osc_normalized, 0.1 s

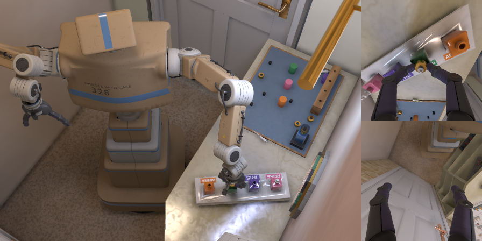R 282 -226 1210, 0 0 -100, 0 100 0, 126, tips 0 -74 146, 0 74 147. L 403 450 936, -9 4 -100, -41 -91 0, 21, tips 0 17 146, 0 -20 146. Base. Camera 1000 290 2571, -47 -2 -88, -1 100 -2

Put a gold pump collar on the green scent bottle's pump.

[0.000, 0.000, 0.000, 0.000, 0.000, 0.000, -1.00, 0.000, 0.000, 0.000, 0.000, 0.000, 0.000, 0.001, -0.007, 0.000, 0.000, -0.013, 0.255, 0.60, 0.000, 0.015, 0.000, 0.000, -0.013, 0.000, 0.000, 0.000, 0.000]
